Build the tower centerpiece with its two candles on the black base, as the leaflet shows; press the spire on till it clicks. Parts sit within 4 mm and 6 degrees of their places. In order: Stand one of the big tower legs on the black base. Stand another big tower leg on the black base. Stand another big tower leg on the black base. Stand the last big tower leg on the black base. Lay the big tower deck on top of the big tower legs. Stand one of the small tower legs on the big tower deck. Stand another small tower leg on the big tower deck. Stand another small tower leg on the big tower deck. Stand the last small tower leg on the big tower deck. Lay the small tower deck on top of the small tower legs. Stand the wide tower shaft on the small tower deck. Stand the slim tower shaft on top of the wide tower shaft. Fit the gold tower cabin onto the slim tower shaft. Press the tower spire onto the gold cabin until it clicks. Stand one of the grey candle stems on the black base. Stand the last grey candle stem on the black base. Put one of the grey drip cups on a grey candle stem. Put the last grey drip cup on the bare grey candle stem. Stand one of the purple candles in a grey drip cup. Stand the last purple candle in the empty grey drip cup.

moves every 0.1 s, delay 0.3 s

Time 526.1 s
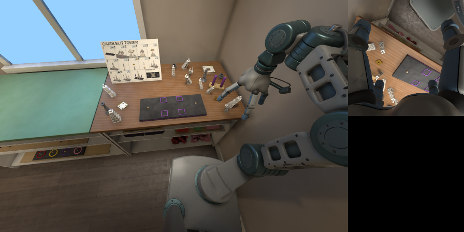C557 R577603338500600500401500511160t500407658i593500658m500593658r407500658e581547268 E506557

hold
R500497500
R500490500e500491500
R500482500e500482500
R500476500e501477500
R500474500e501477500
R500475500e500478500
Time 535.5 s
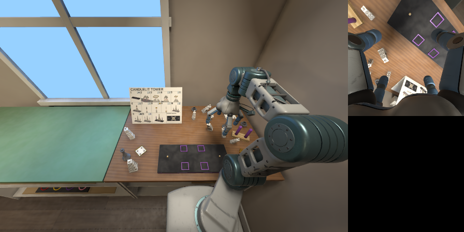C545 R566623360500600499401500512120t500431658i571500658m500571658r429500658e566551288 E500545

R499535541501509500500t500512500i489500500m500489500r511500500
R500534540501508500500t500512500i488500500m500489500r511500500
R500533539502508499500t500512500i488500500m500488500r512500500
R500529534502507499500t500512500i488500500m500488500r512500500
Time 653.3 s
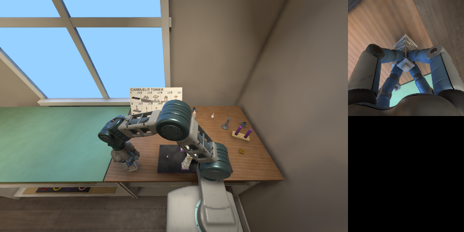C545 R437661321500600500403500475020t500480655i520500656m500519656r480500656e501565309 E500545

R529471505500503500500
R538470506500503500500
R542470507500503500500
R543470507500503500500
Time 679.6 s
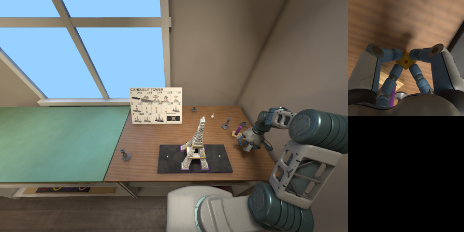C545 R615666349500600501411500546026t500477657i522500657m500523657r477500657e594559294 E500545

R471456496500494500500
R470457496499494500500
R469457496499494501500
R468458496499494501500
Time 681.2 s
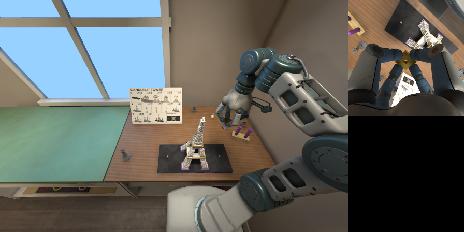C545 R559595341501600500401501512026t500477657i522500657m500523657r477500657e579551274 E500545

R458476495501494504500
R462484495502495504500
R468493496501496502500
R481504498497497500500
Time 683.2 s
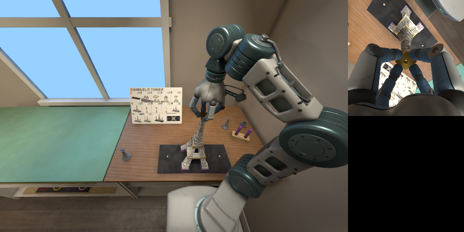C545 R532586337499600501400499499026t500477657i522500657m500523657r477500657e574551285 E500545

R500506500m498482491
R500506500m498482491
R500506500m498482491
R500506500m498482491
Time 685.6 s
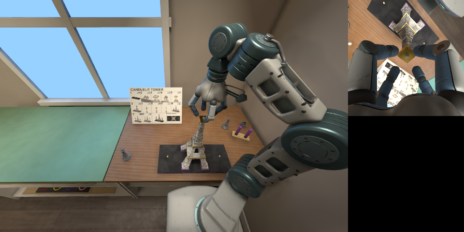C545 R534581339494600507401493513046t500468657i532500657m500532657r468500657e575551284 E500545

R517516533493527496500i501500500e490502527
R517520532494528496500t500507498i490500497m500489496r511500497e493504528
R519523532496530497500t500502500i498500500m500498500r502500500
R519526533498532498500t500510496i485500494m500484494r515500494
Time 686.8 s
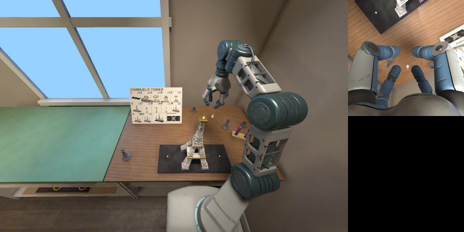C545 R558606382500600499497501600042t500470658i530500657m500530657r470500657e569556313 E500545

R520531535501535500500e499510528
R519531535501534500500e501512529
R518531534501534500500e502517531
R519530534501534500500
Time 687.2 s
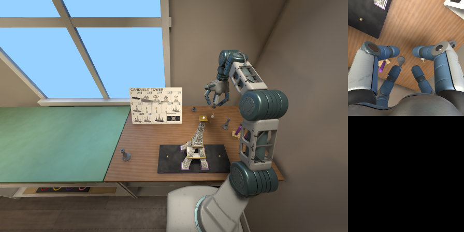C545 R565617395500600499541501591042t500470658i530500657m500530657r470500657e569562326 E500545

R518531534501535500500
R517532534501535500500
R517533534501534499500
R517534533501534499500
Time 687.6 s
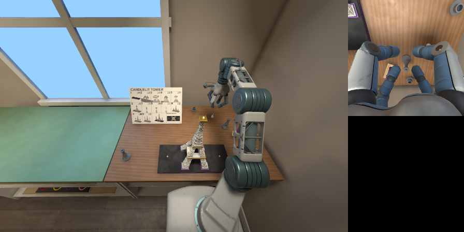C545 R575632411500600499585501553042t500470658i530500657m500530657r470500657e571571340 E500545

R516536531501534499500
R514538527502534500500
R511540523503533500500
R509537518504530499500
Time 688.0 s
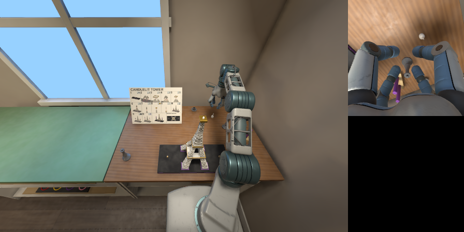C545 R583647425500600499600500505042t500470658i530500657m500530657r470500657e570587354 E500545

R505533514503525499500
R502526508503518499500
R501520504502511500500
R500510501502505500500
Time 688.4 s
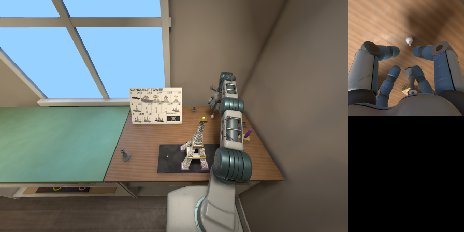C545 R587662432500600502594500465042t500470658i530500657m500530657r470500657e571600360 E500545

hold
hold
hold
hold
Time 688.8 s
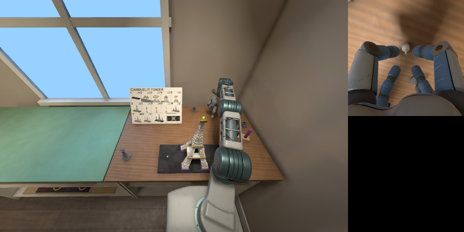C545 R587669433501600504587501451042t500470658i530500657m500530657r470500657e571599360 E500545

hold
R500510500
R500521501
R500528501
R500528501
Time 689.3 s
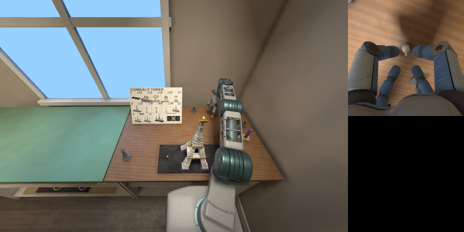C545 R587670433501600505587501452042t500470658i530500657m500530657r470500657e571599360 E500545

R500524500
R500519500
R500511500
hold
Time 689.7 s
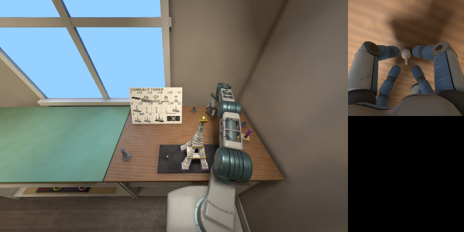C545 R587682433501600504588501452042t500470658i530500657m500530657r470500657e571604361 E500545

hold
Rt500507500i495500500m500494500r505500500
Rt500513500i488500500m500488500r512500500
Rt500513500m500488500
Rt500506500i488500500m500488500r512500500
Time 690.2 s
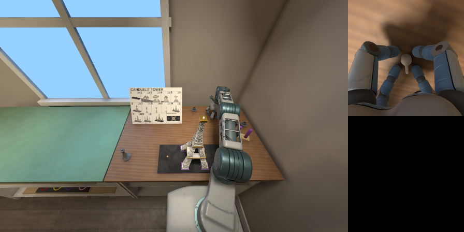C545 R587684433501600504588501452040t500471658i530500657m500530657r471500657e571605361 E500545

Rt500505500i495500500m500495500r505500500
Rt500501500i495500500m500500499r505500500
Rt500514492i481500489m500480488r519500489
Rt500525484i465500475m500463474r535500475
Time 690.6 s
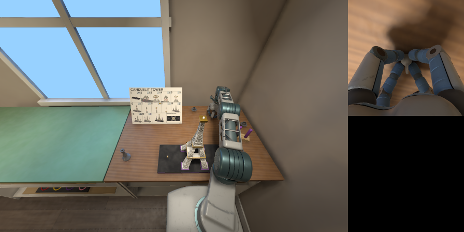C545 R587684433501600504588501452017t500482658i518500658m500518658r482500658e571605361 E500545

R500500500t500527482i461500470m500460471r538500470
R500496500t500525483
R500492500t500526483i461500469m500460470r538500470
R500488500t500526482i460500467m500460468r539500468
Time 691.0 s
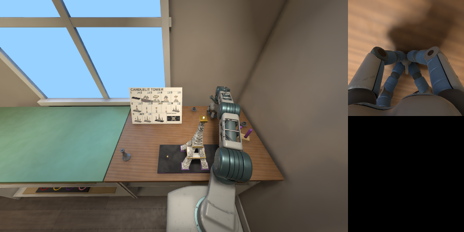C545 R587684433501600504588501452012t500485656i516500657m500516657r485500657e571605361 E500545

R500486500t500527481i459500466m500459467r539500467
R500490500
Ri459500465m500458466r540500466
Rt500528481i458500464m500457465r541500465
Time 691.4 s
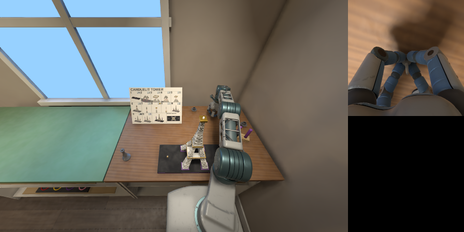C545 R587680434501600505588501452011t500486656i516500657m500516657r485500657e571603361 E500545

hold
R500498500
R499490499499497500500
R498479496499493500500
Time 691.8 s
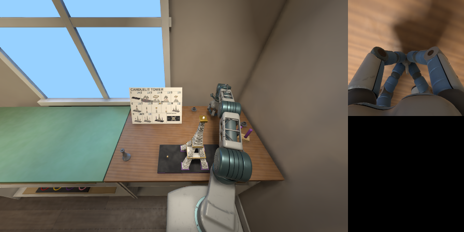C545 R587679434501600504588501452011t500486656i516500657m500516657r485500657e571603361 E500545

R494468488499488500500
R489461480499483500500e502458480
R486456475499480499500e500456475
R484456472499479499500
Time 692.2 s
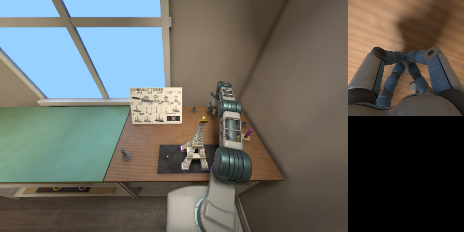C545 R585669430501600503593501464011t500486656i516500657m500516657r485500657e571596359 E500545

R483456470498479500500
R482457469498479500500
R482458469498478500500
R481459468498478501500
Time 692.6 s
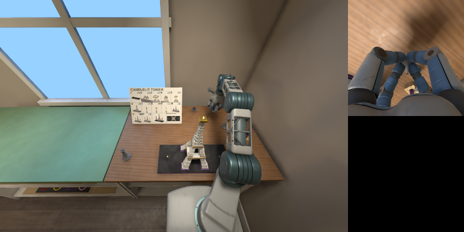C545 R579650418501600503600499494011t500486656i516500657m500516657r485500657e570578347 E500545

R481460467497479501500
R481461466498479500500
R480462465498478500500
R479462464498478500500t500527482i458501464m500458466
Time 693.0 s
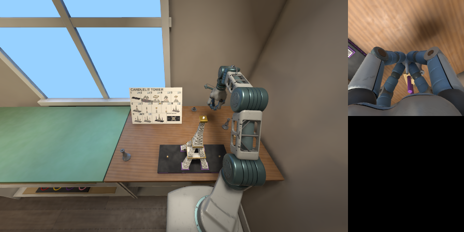C545 R572635406500600501598499522011t500486656i516500657m500516657r485500657e568565333 E500545

R480463465499479500500
R480463465499479500500e501489469
R479464463499478500500e505493471
R479464463499478500500e504494473
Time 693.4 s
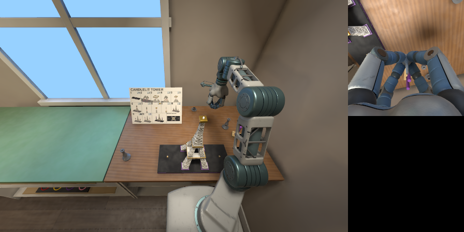C545 R562617389500600501584499555011t500486656i516500657m500516657r485500657e566556318 E500545

R479464463499479500500e501493474
R478465463499479500500
R477467462499479500500
R478468462499478500500
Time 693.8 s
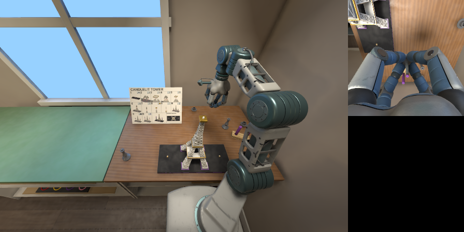C545 R554603375500600501565499576011t500486656i516500657m500516657r485500657e568553305 E500545

R477469461499478501500i458501463r541501465
R476470459501479502500
R476474458503479503500
R477479459505480504500
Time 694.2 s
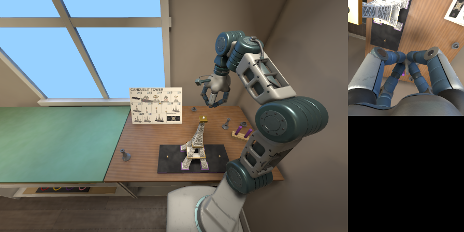C545 R544588357499600501535499594011t500486656i516500657m500516657r485500657e568551295 E500545

R479487463505482504500
R482494469503485502500i458501462m501458465r541501464
R488504482499490500500i458501462m501458465r541501464
R494512494495494498500i458501462m501458465r541501464
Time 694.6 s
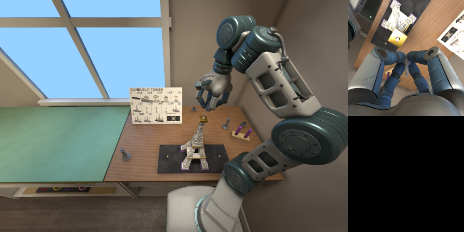C545 R535580340494599508508492599011t500486656i516500657m500516657r485500657e573551284 E500545

R498510500495497498500i457501462m501457465r542501464
Ri457501462m501457465r542501464
Ri457501462r542501463
Ri457501462m501457465r542501464
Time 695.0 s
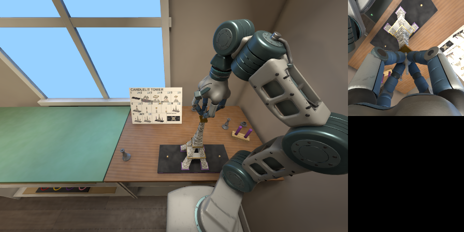C545 R533584337495600504500496600011t500486656i515500657m500516657r485500657e574552283 E500545

Ri457501462m501457465r542501464
R499501499501500499500i457501462m501457465r542501464
R499501499501500498500i457501462m501457465r542501463
R500502499501500498500t500526482i457501462m501457465r542501463
R500503500i457501462m501458465r542501463
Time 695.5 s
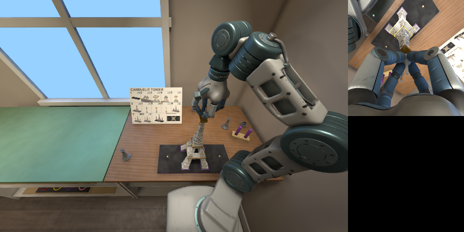C545 R533584337496600503500497600011t500486656i515500657m500516657r485500657e574552283 E500545

R500504500i457501462m501457465r542501463
R500504500t500527482i457501461m501457464r542502463
R500505500i457501461m501457464r542502462
R500505500i457502461m501457464r542502462
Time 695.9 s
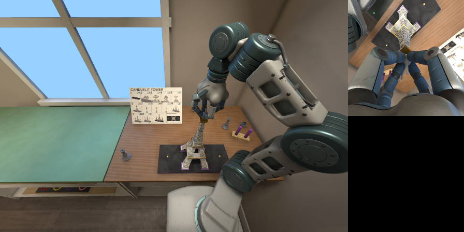C545 R532585337498600505499495600011t500486656i515500657m500516657r485500657e574552283 E500545

R500504500i457502461m501457464r542502462
R500503500i457502461m501457464r542502462
R500504500i457502461m501457464r542502463
R500505501i457502461m501457464r542502463
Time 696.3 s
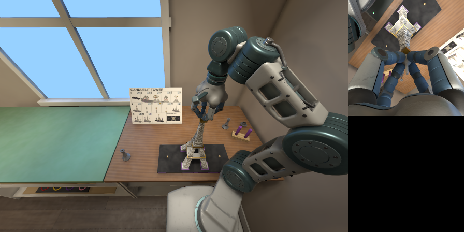C545 R532587337498600505499495600011t500486656i515500657m500516657r485500656e575552282 E500545

R500506501i457502461m501457464r542502462
R500507501i457502461m501457464r542502462
R500508500i456502460m501457464r542502462
R500509501t500529479i457500464m500456463r542500464
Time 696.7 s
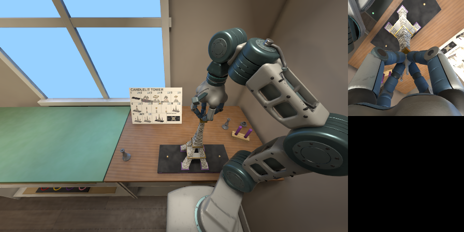C545 R532587337497600505499495600011t500486656i516500657m500516657r485500656e575552282 E500545

R500510501t500530478i457500463m500456462r542500463
R500511501
R500512501t500530478i456500461m500455461r543500462
R500513501t500531477i455500460m500454459r544500460
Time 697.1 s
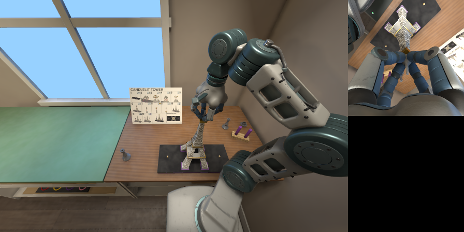C545 R532587337497600505499495600011t500486656i516500657m500516657r485500656e575552282 E500545

R500515501i455500459
Rm500453458r545500459
R500516502
R500515502t500532476i454500457m500453457r545500458
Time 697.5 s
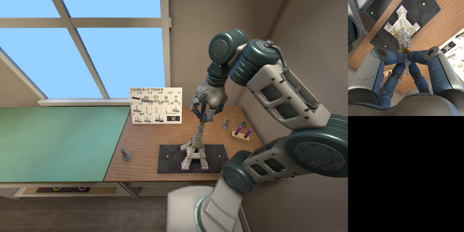C545 R532588337497600506499494600011t500486656i516500657m500516657r485500656e575552282 E500545

R500511502
R500507502
R500503501
R500499501
R500497501
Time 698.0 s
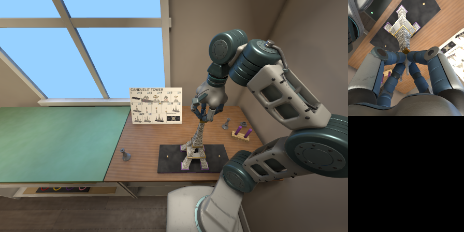C545 R532587337497600505499494600011t500486656i515500657m500516657r485500656e575552282 E500545

R500495500
hold
Ri455500459m500453458r545500459
hold
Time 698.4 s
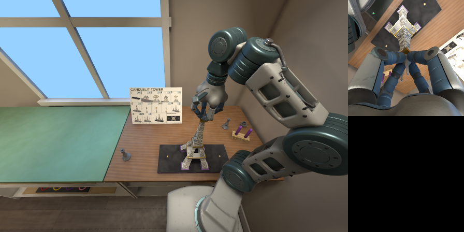C545 R532586337498600505499495600011t500486656i515500657m500516657r485500656e574552282 E500545

hold
R500502500
R500503500
R500503500
R500503500
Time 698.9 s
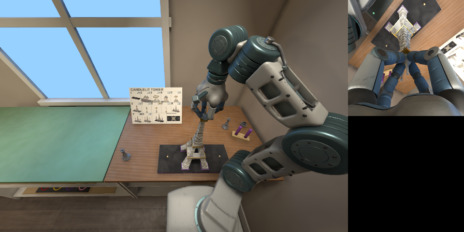C545 R532586337498600505499495600011t500486656i515500657m500516657r485500656e574552282 E500545

hold
Rt500531477
hold
hold
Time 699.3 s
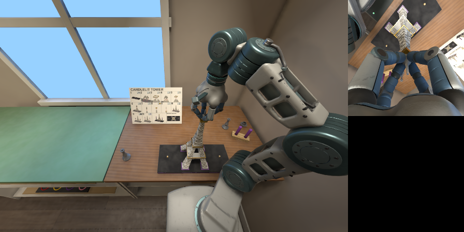C545 R532587337498600505499495600011t500486656i515500657m500516657r485500656e575552282 E500545

Rt500517490i474500483m500473483r526500483
Rt500501500i499500500m500501500r500500499
Rt500498500i502500500m500502500r498500500
Rt500496500i504500500m500504500r496500500
Rt500489500i510500500m500509500r490500500
Rt500487501i512500500m500511500r488500500
Rt500491501i509500500m500508500r491500501
Ri504500500m500503500r496500501
R500494500502500502500
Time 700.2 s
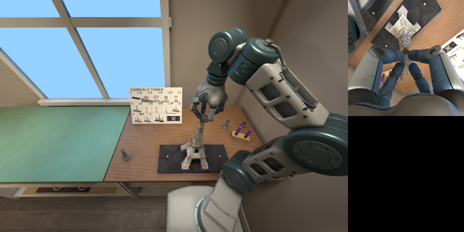C545 R532587337498600505499495600031t500475657i525500657m500525657r476500657e575552282 E500545

R501483500505500504500
R502473500508501507500
R503467501511502509500
R513472510509509509500t500496500i504500500m500504500r496500499
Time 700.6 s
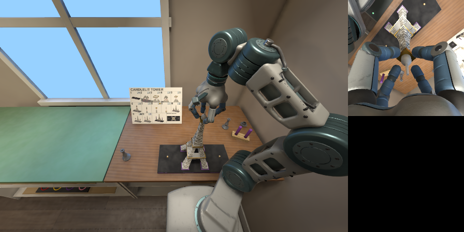C545 R533584337495600508500492600038t500472657i529500657m500529657r471500658e575552281 E500545

R528485524502520507500r496500499
R537499534496528505500i503500500r497500500
R538508537493529503500
R536513533491528500500
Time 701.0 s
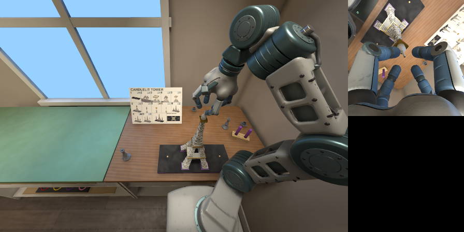C545 R538573342485597520516483597043t500469657i531500657m500531657r469500657e576552279 E500545

R532518530490526497500e494498527
R527522527490524495500
R525523524490523494500
R524525523491523495500
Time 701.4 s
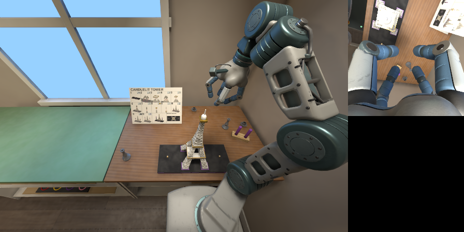C545 R552576354489598514550494586046t500468657i532500657m500532657r468500657e572551288 E500545

R526530524494526496500
R528534526497528498500
R529536526499530499500
R530538527500531499500
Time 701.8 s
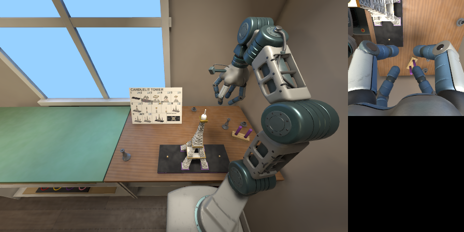C545 R563587364498600501577500564046t500468657i532500657m500532657r468500657e571552299 E500545

R530540527501531500500
R529540526501531500500e510508519
R529540526501532499500e512510520
R529541526501532499500e512511522
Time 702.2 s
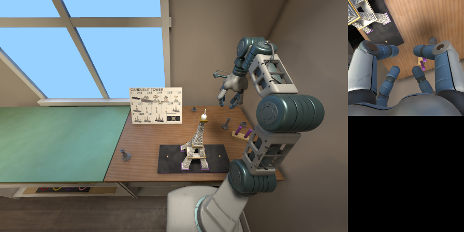C545 R575603376500600499597500525046t500468657i532500657m500532657r468500657e573554307 E500545

R528542526501531500500e510512524
R527542526501531500500e510514526
R528541526501531500500
R528541525501531499500
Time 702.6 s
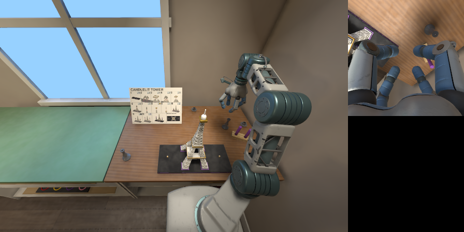C545 R588620387500600499597500478046t500468657i532500657m500532657r468500657e578559318 E500545

R526541524501530499500
R522538522501528499500
R519533518501524499500
R513528513501518499500
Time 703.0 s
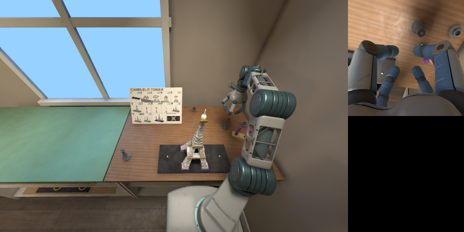C545 R600638397500600499577500436046t500468657i532500657m500532657r468500657e583567330 E500545

R506522507501512499500
R502514502501506500500
R500506501501502500500
hold
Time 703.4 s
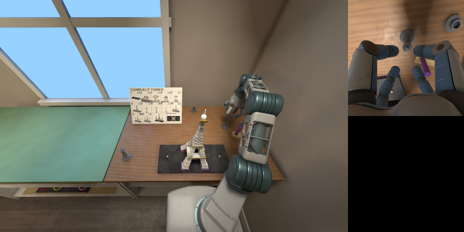C545 R607653404500600499552499414046t500468657i532500657m500532657r468500657e585574337 E500545

hold
hold
hold
R501509500
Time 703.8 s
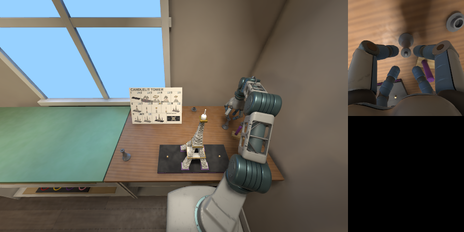C545 R607654405500600500550500413046t500468657i532500657m500532657r468500657e585574337 E500545

R501519500
R500526499
R500526499
R500522500
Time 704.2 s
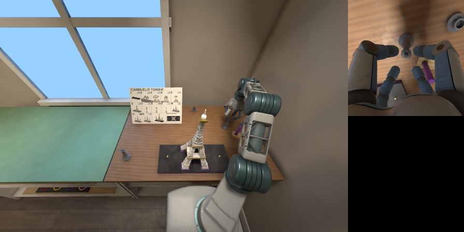C545 R607658405500600500550500413046t500468657i532500657m500532657r468500657e586575338 E500545

R500517500e504508502
R500510500
hold
hold
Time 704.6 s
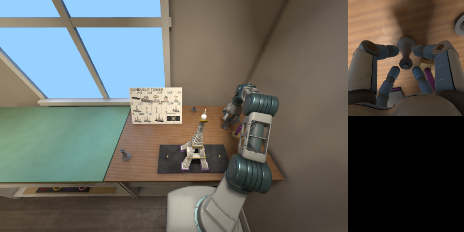C545 R607669404500600500550500414046t500468657i532500657m500532657r468500657e587578340 E500545

Rt500505500i495500500m500495500r506500500
Rt500511500i489500500m500489500r512500500
Rt500511500i489500500m500489500r512500500
Rt500511500i488500500m500488500r512500500
